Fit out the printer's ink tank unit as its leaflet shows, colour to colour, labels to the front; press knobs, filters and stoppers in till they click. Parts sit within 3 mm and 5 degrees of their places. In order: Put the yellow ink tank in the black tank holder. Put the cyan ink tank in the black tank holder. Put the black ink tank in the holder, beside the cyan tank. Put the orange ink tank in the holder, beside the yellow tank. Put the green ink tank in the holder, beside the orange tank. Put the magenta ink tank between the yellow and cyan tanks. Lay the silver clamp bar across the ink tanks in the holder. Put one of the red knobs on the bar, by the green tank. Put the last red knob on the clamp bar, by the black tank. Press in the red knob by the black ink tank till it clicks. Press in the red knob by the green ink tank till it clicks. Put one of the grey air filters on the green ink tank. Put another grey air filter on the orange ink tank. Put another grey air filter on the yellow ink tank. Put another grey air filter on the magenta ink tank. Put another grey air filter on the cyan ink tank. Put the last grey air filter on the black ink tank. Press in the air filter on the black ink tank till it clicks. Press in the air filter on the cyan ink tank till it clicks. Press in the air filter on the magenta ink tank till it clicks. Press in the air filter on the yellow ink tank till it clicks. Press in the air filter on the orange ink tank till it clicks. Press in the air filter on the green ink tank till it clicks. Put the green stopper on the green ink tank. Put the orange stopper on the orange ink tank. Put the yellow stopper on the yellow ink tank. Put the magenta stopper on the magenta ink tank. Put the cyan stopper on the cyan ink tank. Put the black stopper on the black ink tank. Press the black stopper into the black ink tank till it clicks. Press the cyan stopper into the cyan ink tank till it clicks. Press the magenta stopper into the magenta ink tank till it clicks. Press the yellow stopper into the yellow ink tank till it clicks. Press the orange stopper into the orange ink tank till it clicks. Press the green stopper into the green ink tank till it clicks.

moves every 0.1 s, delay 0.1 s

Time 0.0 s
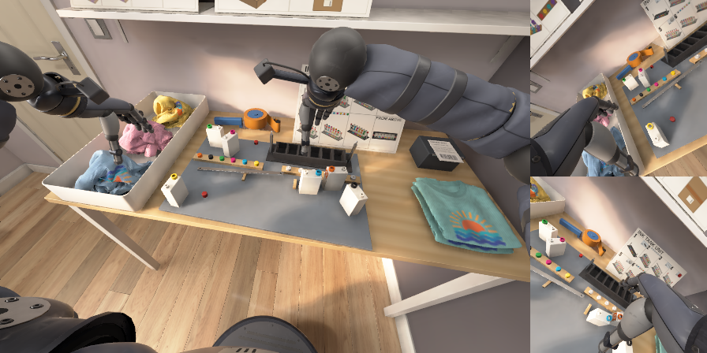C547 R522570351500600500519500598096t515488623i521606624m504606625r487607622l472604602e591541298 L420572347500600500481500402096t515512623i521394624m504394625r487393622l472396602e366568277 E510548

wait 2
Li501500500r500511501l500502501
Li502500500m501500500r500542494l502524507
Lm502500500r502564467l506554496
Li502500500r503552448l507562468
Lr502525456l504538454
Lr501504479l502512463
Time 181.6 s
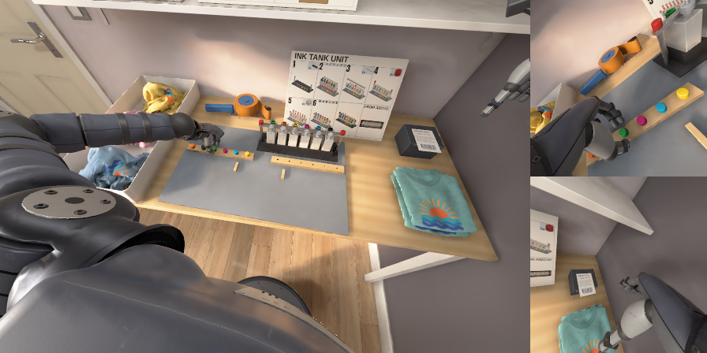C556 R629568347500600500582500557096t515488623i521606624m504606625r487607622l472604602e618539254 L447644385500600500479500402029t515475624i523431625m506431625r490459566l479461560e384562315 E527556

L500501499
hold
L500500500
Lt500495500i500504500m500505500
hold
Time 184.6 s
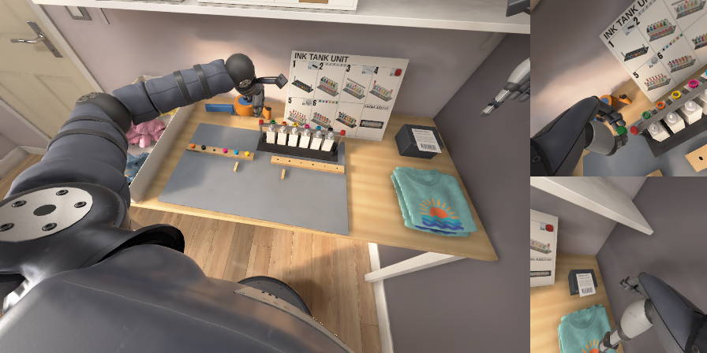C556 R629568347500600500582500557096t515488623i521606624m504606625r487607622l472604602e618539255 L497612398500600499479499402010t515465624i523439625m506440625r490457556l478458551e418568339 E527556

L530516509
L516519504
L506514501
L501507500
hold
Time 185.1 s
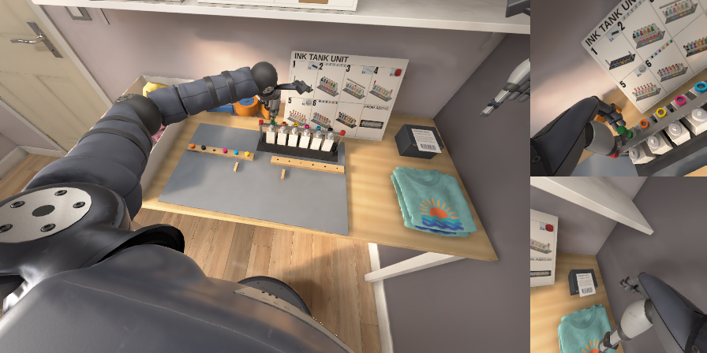C556 R629568347500600500582500557096t515488623i521606624m504606625r487607622l472604602e618539254 L506618400500600500479500402010t515465624i523439625m506440625r490457556l478458551e427571341 E527556

hold
hold
L499500499
L499501498
L499503499
L500504499
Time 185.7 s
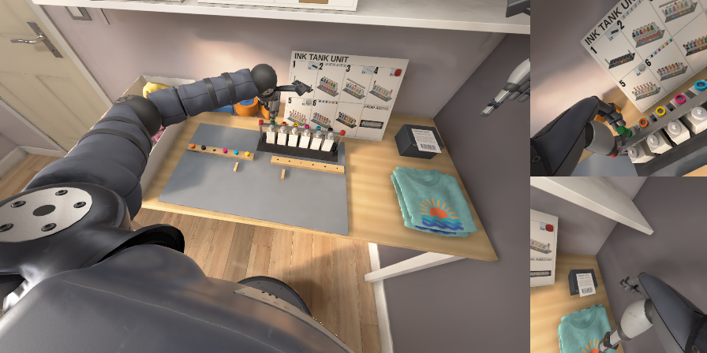C556 R629568347500600500582500557096t515488623i521606624m504606625r487607622l472604602e618539255 L506619400500600500479500402010t515465624i523439625m506440625r490457556l478458551e427572341 E527556

L500505500
L501505500
L500503500
hold
hold
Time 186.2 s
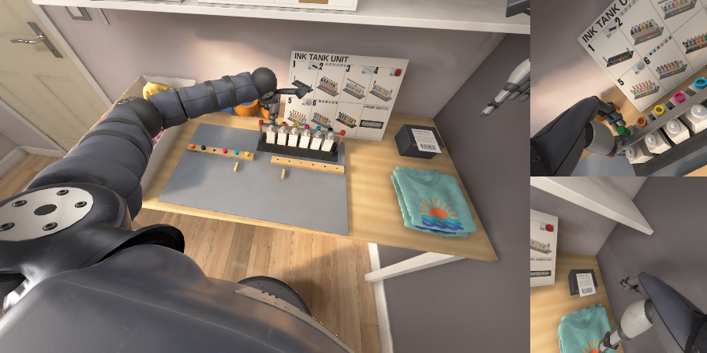C556 R629568347500600500582500557096t515488623i521606624m504606625r487607622l472604602e618539255 L506621400500600500479500402010t515465624i523439625m506440625r490457556l478458551e427573341 E527556

L500502499i500505499
L500504499t500492497i500504499m500504498
Lt500497499i500501499m500501499
Lt500501500i499499500m500499500
L500500500t500502500i499498500m500498500
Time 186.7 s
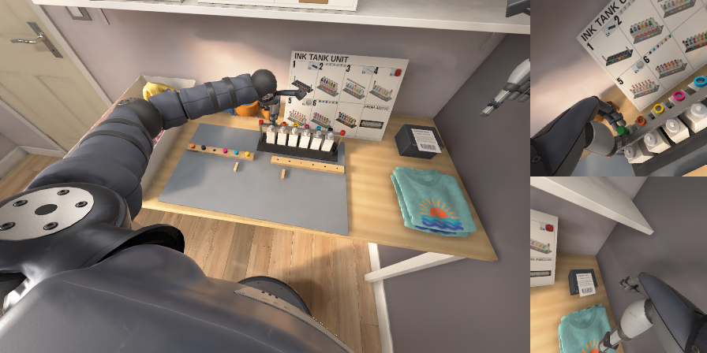C556 R629568347500600500582500557096t515488623i521606624m504606625r487607622l472604602e618539255 L506622400500600500479500402011t515466624i524439625m507440625r490457556l478458551e427573341 E527556

Lt500503500i499497500m500497500
Lt500504500i500496500m500496500
Lt500507500i500494500m500494500r500500503l500501502
Li501497500r500501504l501502505
Lr500502507l500501504
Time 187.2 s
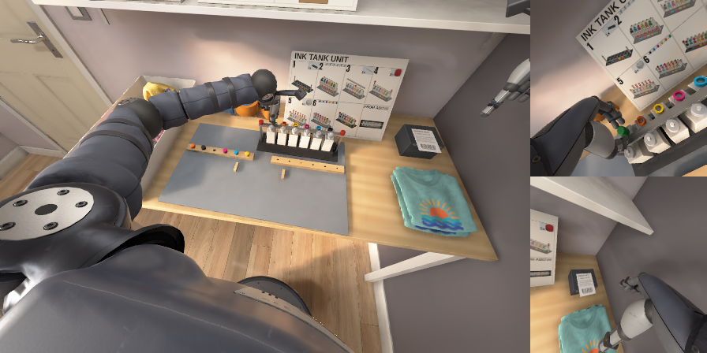C556 R629568347500600500582500557096t515488623i521606624m504606625r487607622l472604602e618539255 L506622400500600500479500402025t515473624i523433625m507433625r490458558l478460553e427573341 E527556

Lr500501504
L500498500r500499503l500500502
L499493500r500500502
L497486499500499500500i500499500r500500502
L487482498500496500500l500500502
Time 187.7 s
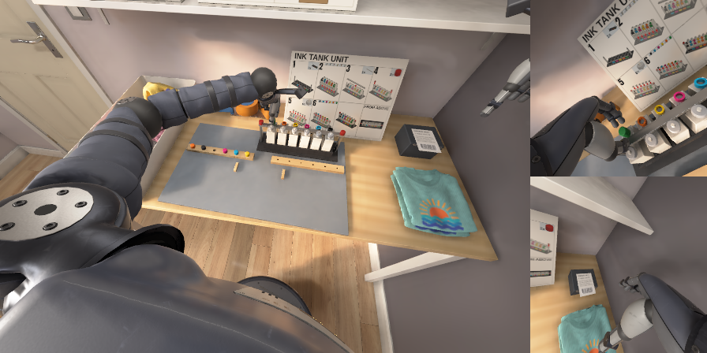C556 R629568347500600500582500557096t515488623i521606624m504606625r487607622l472604602e618539254 L505619400500600500480500402027t515474624i524433625m507432625r490459564l478460557e426572341 E527556

L475482496500493500500t500501500m500499500r500500502
L459492494500488500500i500499500
L447504492500485500500r500501501l501500501e463493486
L441513492500484500500
L441517492500484500500l501501501
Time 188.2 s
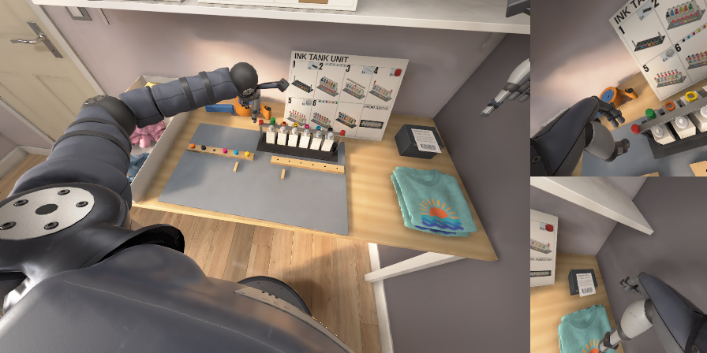C556 R629568347500600500582500557096t515488623i521606624m504606625r487607622l472604602e618539255 L486617397500600501499501400029t515475624i524431625m507431625r490459566l478460559e414569337 E527556

L441520491499483500500
L441520491499483500500
L441519491500484500500
L441519491500484501500
L441520491499483501500
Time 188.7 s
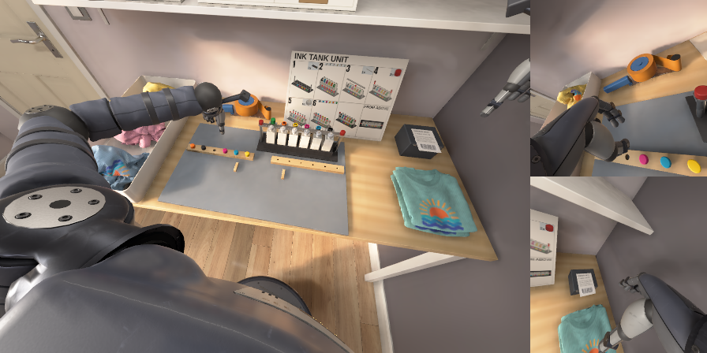C556 R629568347500600500582500557096t515488623i521606624m504606625r487607622l472604602e618539255 L454627393501600501529500404029t515475624i524431625m507431625r490460566l479461560e395567326 E527556

L443520492499483500500
L448521493500485500500
L457523494500488500500
L472523496500492500500
L485521498500496501500
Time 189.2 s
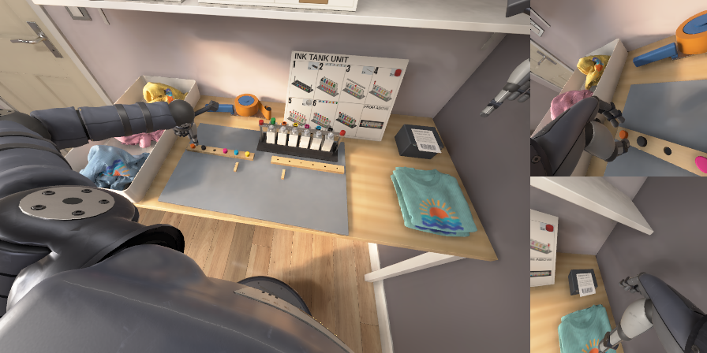C555 R629568347500600500582500557096t515488623i521606624m504606625r487607622l472604602e618539255 L428639390501600500553500415029t515475624i524431625m507431625r490460566l479461560e385562317 E527556

L495516499
L499511499
hold
L500501500
hold
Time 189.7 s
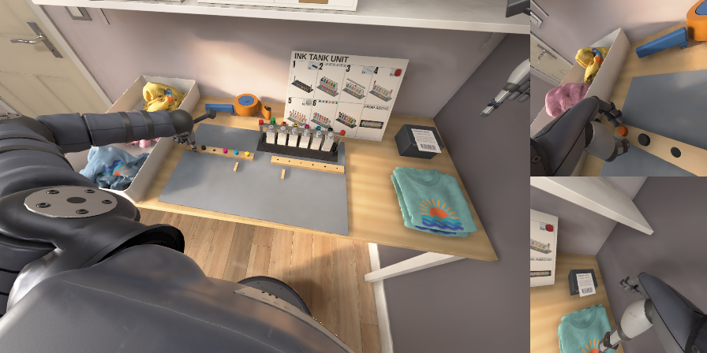C556 R629568347500600500582500557096t515488623i521606624m504606625r487607622l472604602e618539255 L425645389500600500555500416029t515475624i524431625m507431625r490460566l479461560e386564316 E527556

hold
Lt500496500i500504500m500504500
hold
Lt500496500i500504500m500504500
Lt500495500i500505500m500505500
hold
Lt500496500i500505500m500505500
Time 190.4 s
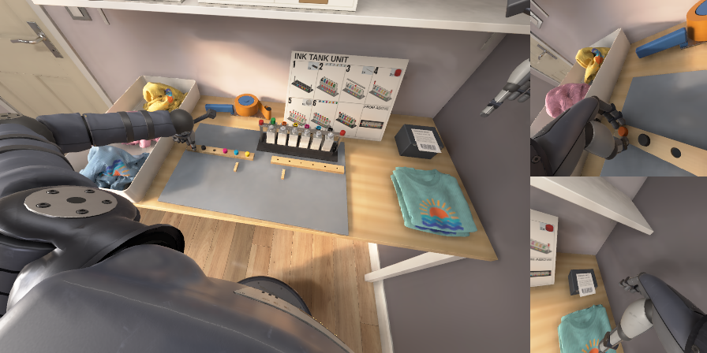C556 R629568347500600500582500557096t515488623i521606624m504606625r487607622l472604602e618539255 L425645389500600500555500416020t515470624i524436625m507436625r490460566l479461560e386564317 E527556

Lt500496500i500505500m500505500
Lt500496500i500505500m500505500
Lt500501500i499500500m500505500
Lt501496499i499502499m500501499
Lt501491497i499504498m499502498r500500498l500500498
